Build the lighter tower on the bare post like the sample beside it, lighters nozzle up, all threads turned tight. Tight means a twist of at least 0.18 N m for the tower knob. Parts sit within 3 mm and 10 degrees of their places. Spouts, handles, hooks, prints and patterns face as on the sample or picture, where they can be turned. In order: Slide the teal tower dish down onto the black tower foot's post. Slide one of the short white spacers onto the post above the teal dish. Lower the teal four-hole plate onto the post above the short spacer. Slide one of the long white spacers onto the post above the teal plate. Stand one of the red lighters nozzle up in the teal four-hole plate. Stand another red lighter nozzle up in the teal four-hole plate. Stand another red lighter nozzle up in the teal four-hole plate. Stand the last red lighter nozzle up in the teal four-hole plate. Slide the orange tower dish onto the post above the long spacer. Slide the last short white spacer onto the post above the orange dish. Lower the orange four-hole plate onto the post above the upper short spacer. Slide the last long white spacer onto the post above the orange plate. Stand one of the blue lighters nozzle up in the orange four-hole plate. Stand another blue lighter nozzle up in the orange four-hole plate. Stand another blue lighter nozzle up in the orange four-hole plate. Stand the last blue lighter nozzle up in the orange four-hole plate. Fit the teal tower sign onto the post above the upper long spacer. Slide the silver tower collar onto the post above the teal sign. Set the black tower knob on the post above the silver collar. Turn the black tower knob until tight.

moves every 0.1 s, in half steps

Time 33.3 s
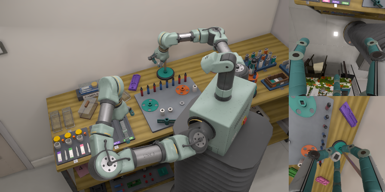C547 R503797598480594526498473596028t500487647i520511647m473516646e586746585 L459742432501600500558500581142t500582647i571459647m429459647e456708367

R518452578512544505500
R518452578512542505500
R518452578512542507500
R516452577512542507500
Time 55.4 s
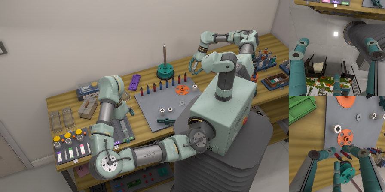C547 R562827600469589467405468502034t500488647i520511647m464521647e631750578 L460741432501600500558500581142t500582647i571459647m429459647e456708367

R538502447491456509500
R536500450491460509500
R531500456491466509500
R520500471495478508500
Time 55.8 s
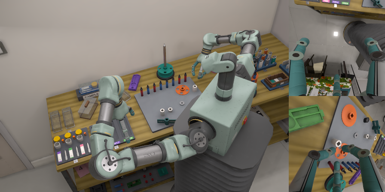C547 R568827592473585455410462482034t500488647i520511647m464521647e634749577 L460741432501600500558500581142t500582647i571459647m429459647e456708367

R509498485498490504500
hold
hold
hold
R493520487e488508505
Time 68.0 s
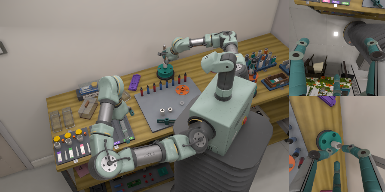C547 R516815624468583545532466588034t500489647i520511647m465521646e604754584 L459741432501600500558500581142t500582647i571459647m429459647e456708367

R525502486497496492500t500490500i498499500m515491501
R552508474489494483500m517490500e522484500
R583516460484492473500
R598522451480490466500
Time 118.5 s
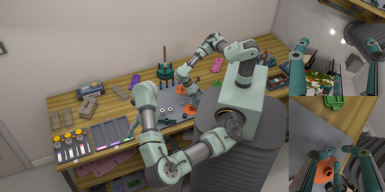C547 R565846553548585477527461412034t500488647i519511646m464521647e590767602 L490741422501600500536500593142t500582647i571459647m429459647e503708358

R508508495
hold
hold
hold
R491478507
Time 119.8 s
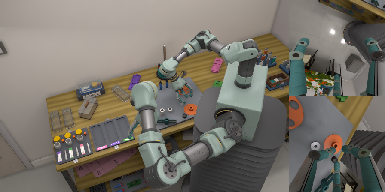C547 R543830551549585479531461413034t500488647i519511646m464521647e573760599 L490742422501600500536500593142t500582647i571459647m429459647e503708358

R490492497
hold
hold
hold
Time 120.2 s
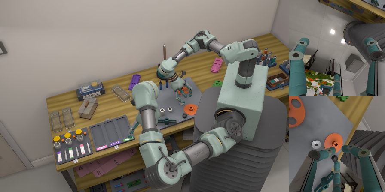C547 R542830551549585479531461413034t500488647i519511646m464521647e571759598 L491741422501600500536500593142t500582647i571459647m429459647e503708358

hold
hold
R515522493500502500500
R529544488
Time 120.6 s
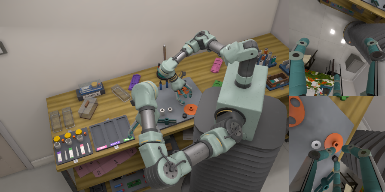C547 R543832551549585479531461413034t500488647i519511646m464521647e572760598 L490742422501600500536500593142t500582647i571459647m429459647e503708358

R541562485500502500500
R539564485500502500500
R533554486
R525540488
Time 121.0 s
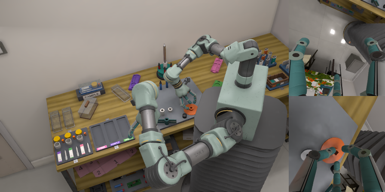C547 R550843548549585478529461413034t500488647i519511646m464521647e575768597 L491741422501600500536500593142t500582647i571459647m429459647e503708358

R517528489
R515522489
hold
R506504496
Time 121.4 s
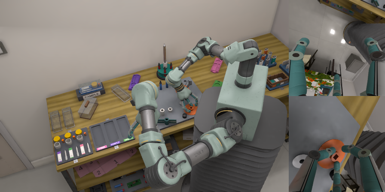C547 R552847546549585478530461413034t500488647i519511646m464521647e577771597 L490741422501600500536500593142t500582647i571459647m429459647e503708358

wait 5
R502498502
hold
hold
hold
Rm508495500
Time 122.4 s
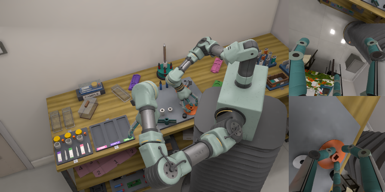C547 R552847547549585478530461413034t500488647i519511646m464521647e577771597 L490741422501600500536500593142t500582647i571459647m429459647e503708358

hold
hold
hold
Rt500501499m504498499
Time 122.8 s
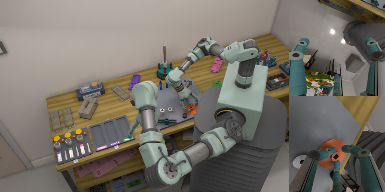C547 R552847547549585478530461413029t500488647i519511646m471517647e577771597 L490741422501600500536500593142t500582647i571459647m429459647e503708358

Rm506497499
Rt500502498m507497498
Rm507496498
Rt500503499
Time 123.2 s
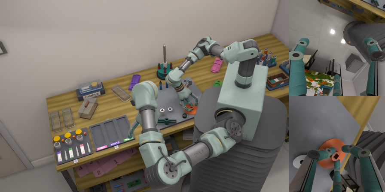C547 R552847547549585478530461413028t500488646i519511646m473517647e577771597 L490741422501600500536500593142t500582647i571459647m429459647e503708358

Rm505495498
hold
hold
R502476498
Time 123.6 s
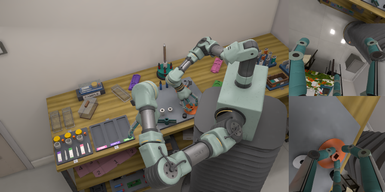C547 R552847547549585478530461413028t500488647i519511646m473516647e577771597 L490741422501600500536500593142t500582647i571459647m429459647e503708358

R502454500502502502500
R497432508504508502500
R497426518508516505500
R492428531514526505500
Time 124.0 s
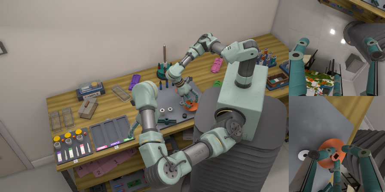C547 R551838548546586478526463411028t500488647i519511646m473516647e578764600 L490741422501600500536500593142t500582647i571459647m429459647e503708358

R491436539518534507500
R487442545518540507500
R487446545517540509500
R487446545517540509500
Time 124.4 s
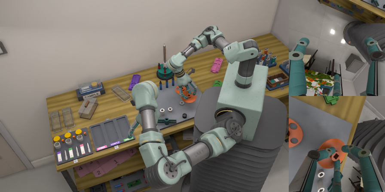C547 R548827556537590478506474404028t500488647i519511646m473516647e585755604 L490741422501600500536500593142t500582647i571459647m429459647e503708358

R487446543515540509500
R485444543513542509500
R485446545513542509500
R485446545511542509500
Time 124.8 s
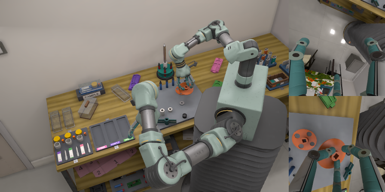C547 R545817564526594479482483403028t500488647i519511646m473516647e592748606 L490741422501600500536500593142t500582647i571459647m429459647e503708358

R487446543511542509500
R485446543509542509500
R485446543509542509500
R483446545507542509500
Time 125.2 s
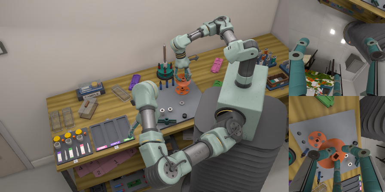C547 R542808572515597479457487410028t500488647i519511646m473516647e599743607 L490741422501600500536500593142t500582647i571459647m429459647e503708358

R483446545505544510500
R483446545505544510500
R483446543503544510500
R483446543503542510500
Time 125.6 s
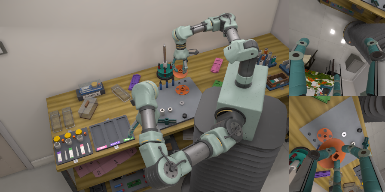C547 R538799581503598480435486425028t500488647i519511646m473516647e605739608 L490741422501600500536500593142t500582647i571459647m429459647e503708358

R483448545501544510500
R483446545499544510500
R483446545497544510500
R483450545497542510500
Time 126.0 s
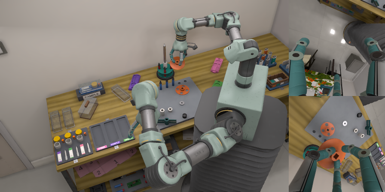C547 R534789589491598480418482446028t500488647i519511646m473516647e609736608 L490741422501600500536500593142t500582647i571459647m429459647e503708358

R481452547497542510500
R478458549495542510500
R478460553493544512500
R478468555493544512500
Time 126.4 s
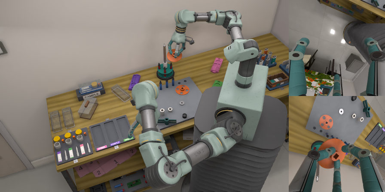C547 R530782597481596481409476467028t500488647i519511646m473516647e611735608 L491741422501600500536500593142t500582647i571459647m429459647e503708358

R478472557491542511500
R476476556491542511500
R476480560489542511500
R473486562489542511500
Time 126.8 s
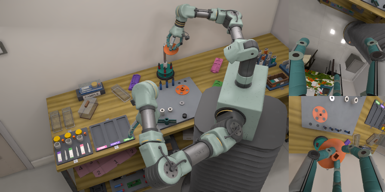C547 R524777609468593482405468498028t500488647i519511646m473516646e611735608 L491741422501600500536500593142t500582647i571459647m429459647e503708358

R473492564487540511500
R473496566485540511500e486496499
R473496566485540511500
R473496566483540513500
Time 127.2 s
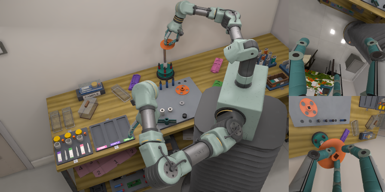C547 R519777622458589483411463525028t500487647i519511646m473516646e609734608 L490741422501600500536500593142t500582647i571459647m429459647e503708358

R475500562483538513500
R483512547487528509500
R488522529494518506500
R495520512
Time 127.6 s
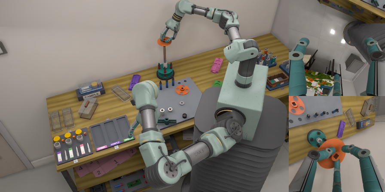C547 R514779631450585484419461544028t500487647i519511646m473516646e606736608 L491741423501600500536500593142t500582647i571459647m429459647e503708358

hold
hold
hold
hold
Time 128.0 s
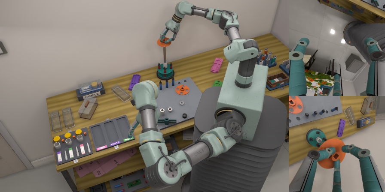C547 R514780632449585485420461546028t500487647i519511646m473516646e606736608 L491741422501600500536500593142t500582647i571459647m429459647e503708358

hold
R500496496
R500494494
hold
hold
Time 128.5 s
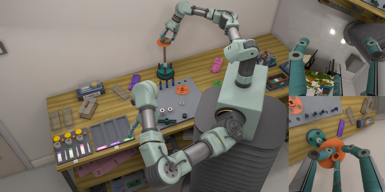C547 R514780631449585485420461546028t500487647i519511646m473516646e606736608 L491741422501600500536500593142t500582647i571459647m429459647e503708358

hold
R502504498494504500500
R502512498490506499500
R502520498490506499500
R500522498
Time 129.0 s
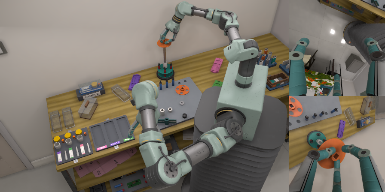C547 R514782631449584482421463549028t500487647i519511646m473516646e606737608 L491741422501600500536500593142t500582647i571459647m429459647e503708358

R502524498
R502522498
R502522496
R502520496
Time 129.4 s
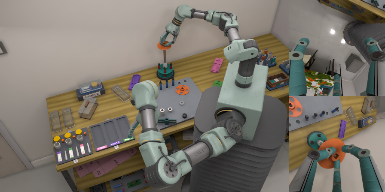C547 R514787631449584482422463550028t500487647i519511646m473516646e606739608 L491741422501600500536500593142t500582647i571459647m429459647e503708358

R502512498
R502504498
hold
hold
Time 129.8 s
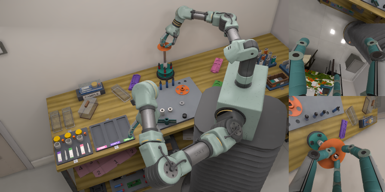C547 R514789631449584482421463550028t500487647i519511646m473516646e606739608 L491741422501600500536500593142t500582647i571459647m429459647e503708358

R500520496
R502544498
R502576498
R502590498
